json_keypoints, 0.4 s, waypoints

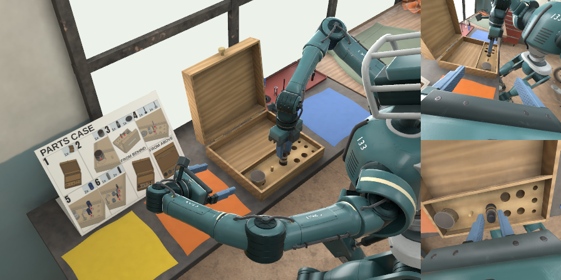R 355 -31 881, -1 0 -100, -39 -92 0, 30. L 469 245 981, -38 -85 -37, -91 41 0, 110. Base. Camera 99 956 1907, 34 -63 -69, -90 -43 -5
{"right": {"points": [356.2, -30.7, 1000.9, 365.3, -7.9, 880.7, 345.6, -54.1, 881.0]}, "left": {"points": [514.7, 347.0, 1025.8, 410.0, 271.8, 981.0, 528.8, 218.8, 981.2]}, "base": [0.0, 0.0, 0.000]}

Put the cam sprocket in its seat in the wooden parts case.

{"right": {"points": [356.2, -30.7, 1025.9, 365.3, -7.9, 905.7, 345.6, -54.1, 906.0]}, "left": {"points": [514.2, 347.2, 1026.4, 409.6, 271.9, 981.5, 528.3, 219.0, 981.8]}, "base": [0.5, 0.3, 0.000]}
